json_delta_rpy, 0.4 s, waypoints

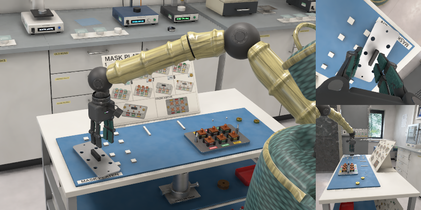R 736 294 99, -4 -1 -100, -25 97 0, 40. Camera -551 823 963, 77 -45 -46, -48 -88 6

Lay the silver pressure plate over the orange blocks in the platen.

{"arm": {"position": {"x": 3.0, "y": 24.9, "z": -27.3}, "rotation": {"roll": 1.0, "pitch": -2.4, "yaw": -9.3}}}
